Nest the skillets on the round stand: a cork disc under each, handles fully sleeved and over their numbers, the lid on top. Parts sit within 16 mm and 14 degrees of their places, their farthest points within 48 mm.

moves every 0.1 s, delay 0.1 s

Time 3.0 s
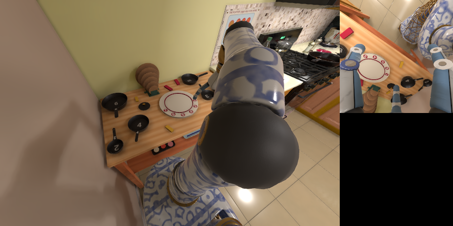C548 R543587343500600500415500448142t500418647i571541647m429541647e517531266 E468548

hold
R500497500
R500490500e500491500
R500482500e500482500
R500477500e500478500
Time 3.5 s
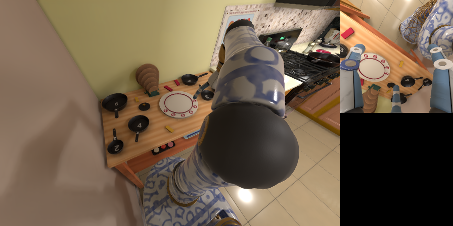C548 R543586343500600500415500448142t500418647i571541647m429541647e517532266 E468548

R500475500e500479501
R500477500e500479501
R500481500e500479500
R500487500e500480499
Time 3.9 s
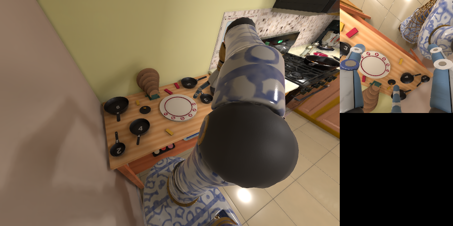C548 R543585343500600500415500448142t500418647i571541647m429541647e517532266 E468548

R500494500
hold
hold
hold
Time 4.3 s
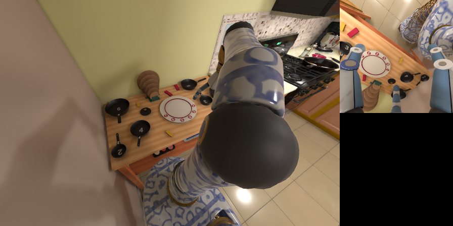C548 R543587343500600500415500448142t500418647i571541647m429541647e517531266 E468548

hold
B500499500
B503493499
B507483497
B511472494
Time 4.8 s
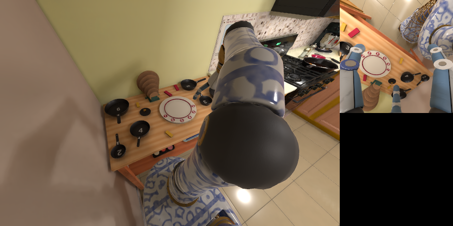C548 R543586343500600500415500448142t500418647i571541647m429541647e516531266 E468548

B514462492
B517454490
B520448489
B522442488
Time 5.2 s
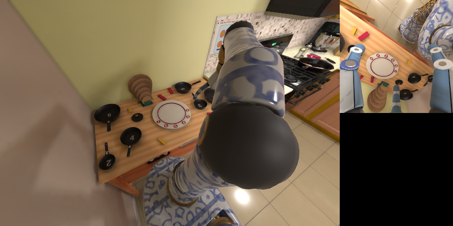C548 R543586343500600500415500448142t500418647i571541647m429541647e515531264 E468548

B522440488
B522440488
B522442488
B521446489
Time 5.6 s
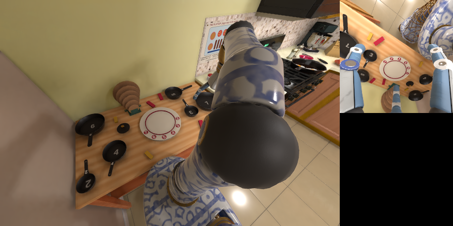C548 R543586343500600500415500448142t500418647i571541647m429541647e514531264 E468548

B518452490
B515461492
B511470494
B507481496
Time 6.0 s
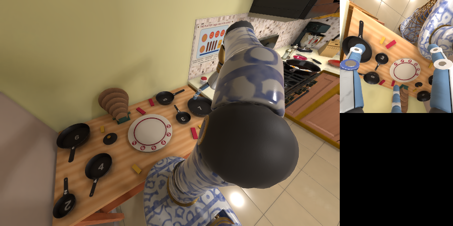C548 R543587343499600500415499448142t500418647i571541647m429541647e515531265 E468548

B503492498
hold
hold
hold
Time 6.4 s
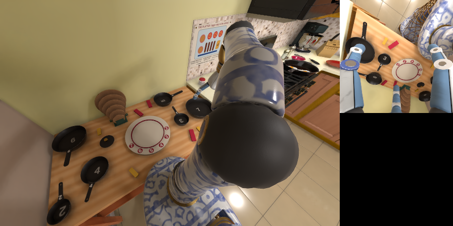C548 R543586343500600500415500448142t500418647i571541647m429541647e517531267 E468548

hold
E507501
E529503
E561507
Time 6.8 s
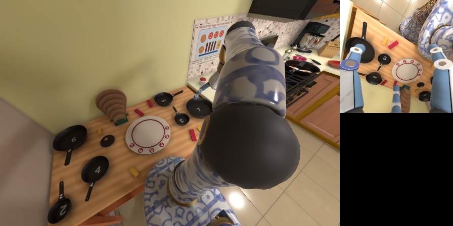C548 R545586342500600500414500449142t500418647i571541647m429541647e517531266 E469548

E590510
E602511
E594510
E566507
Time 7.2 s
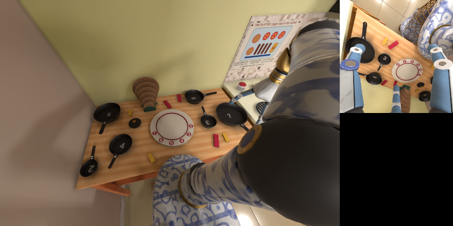C550 R582586318500600500401500483142t500418647i571541647m429541647e528530256 E490551

hold
hold
hold
hold
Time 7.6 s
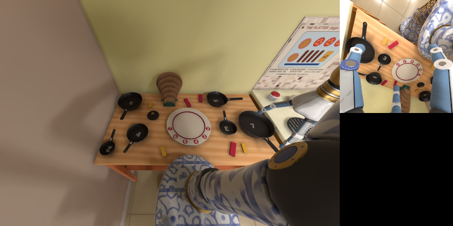C552 R595585302500600500400500500142t500418647i571541647m429541647e532530250 E500552

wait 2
Rt500502500i497498500m503498500
Rt500503500i495497501m505497501
Rt500522506i482490505m518490505
Rt500526507i482490505m518490505
Rt500526505i482490503m518490503
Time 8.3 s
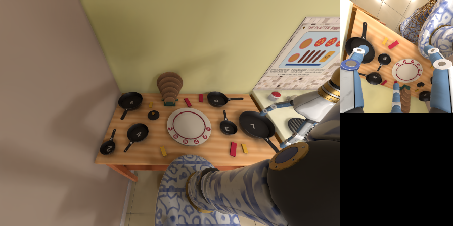C552 R595585302500600500400500501123t500431650i560535650m440535650e532530250 E500552

Rt500527502i484491501m516491501
Rt500527500i488493500m512493500
Rt500526498i490494499m510494499
Rt500518496i492495498m508495498
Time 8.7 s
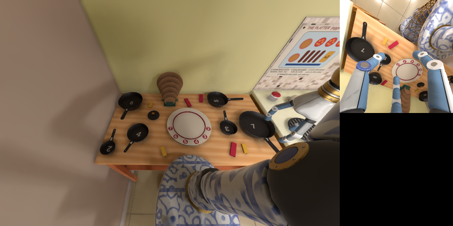C552 R595585302500600500400500501072t500465654i542524652m458524652e532530250 E500552

Rt500513495i493496498m506496498
Rt500509495i494496498m506496498
Ri494497497m506497497
R499500502t500503498i495497497m505497497
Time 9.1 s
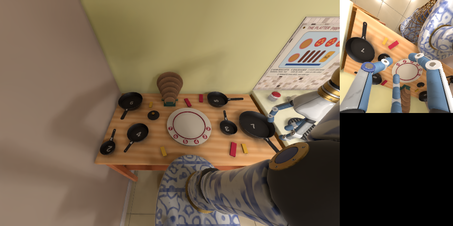C552 R595585302500600500400500501047t500483648i533519649m466519649e532530250 E500552

R494503510501504502500
R489506521502508503500
R482509534503512505500
R476512544504516507500
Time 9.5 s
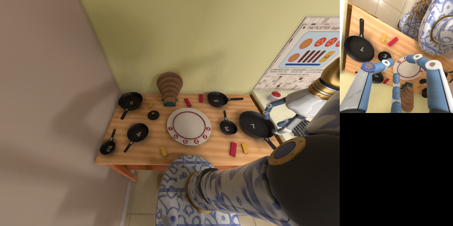C552 R592587308497600502400496509039t500485647i529517646m470517646e533530252 E500552

R474513547504517509500
R474513547503517509500
R474513548503518509500
R474514549503518509500
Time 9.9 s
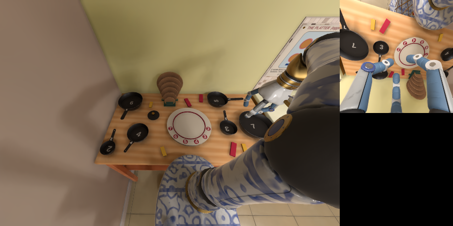C552 R580593329486599508407484533039t500485647i529517646m470517646e536529260 E500552

R474514548502517510500
R474513547502517510500
R474513548502517510500
R474513548501517511500
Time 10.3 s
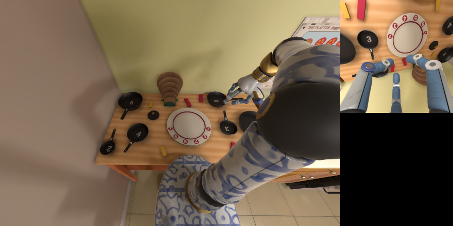C552 R568599350475596515422471556039t500485647i529517646m470517646e539530271 E500552

R474514548501517511500
R474514548501516511500
R474513548500516512500
R474513549499516512500
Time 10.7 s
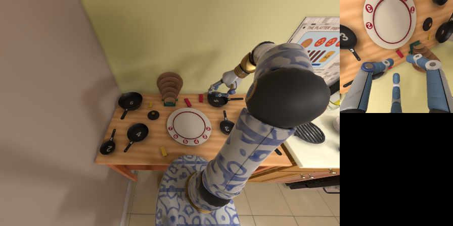C552 R557605371465591522444460573039t500485647i529517646m470517646e542533284 E500552

R474513549499516512500
R474514548499516512500
R474514548498516513500
R474513548498515513500
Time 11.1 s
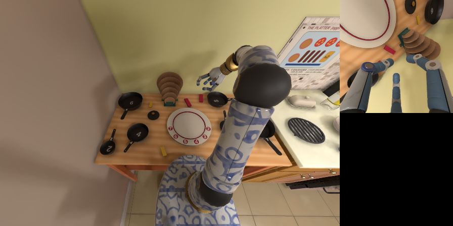C552 R545610392455585528470456585039t500485647i529517646m470517646e544539298 E500552

R474513549497515513500
R474514549497515514500
R474514549497514514500
R474513548496514514500
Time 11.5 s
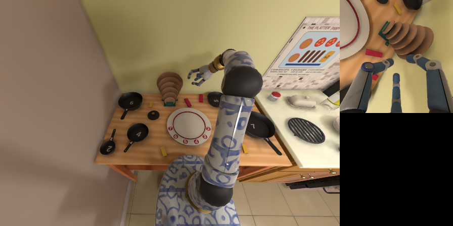C552 R533616413446577534498458591039t500485647i529517646m470517646e545549313 E500552

R474513548496514514500
R475513547496513514500
R479512541497511512500
R485509531498508509500
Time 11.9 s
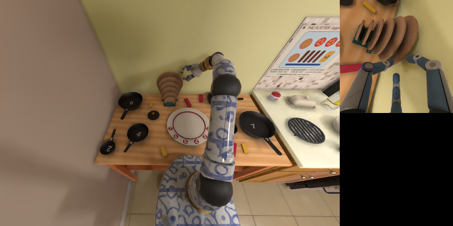C552 R522622433438568539523468592039t500485647i529517646m470517646e545564328 E500552

R492504517499504506500
R497501507
hold
R500499500501501500500
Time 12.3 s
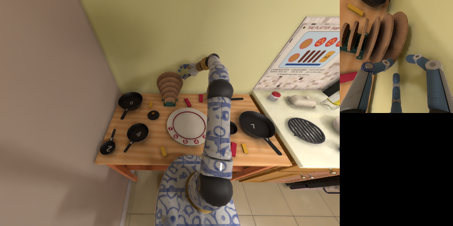C552 R518624440436565541530472591039t500485647i529517646m470517646e545574334 E500552

hold
hold
hold
R496501500
R491503501
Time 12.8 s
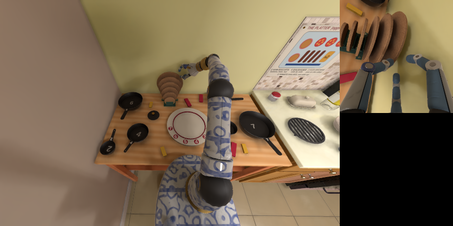C552 R518624440436564542530471591039t500485647i529517646m470517646e545573334 E500552

R488507501
R488509500
R490508498
R493505496
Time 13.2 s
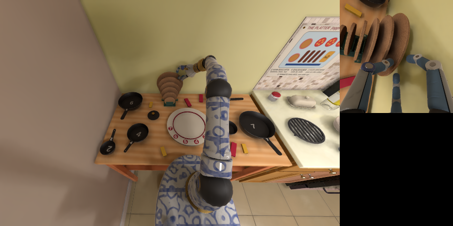C552 R514626440436565542530471591039t500485647i529517646m470517646e543573334 E500552

R497503495
R499501496
R499500497t500497501
Rt500494502
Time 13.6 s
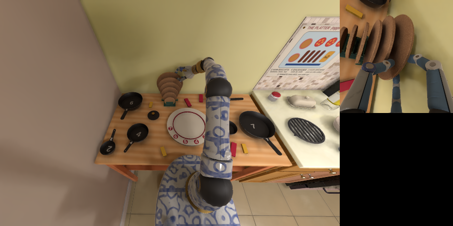C552 R512628439436564542530471591038t500487646i529517646m470517646e542571333 E500552

Rt500491504
Rt500488505
Rt500486505
R499501499t500502502
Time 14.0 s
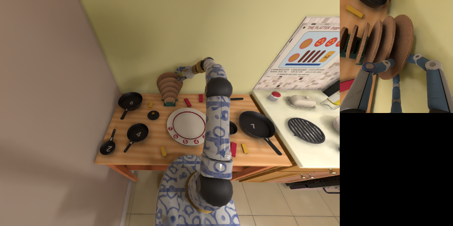C552 R512628439436564542531471591038t500486646i529517646m470517646e542571333 E500552

Rt500523487
hold
Rt500517488
Rt500512491i500497500m501497500
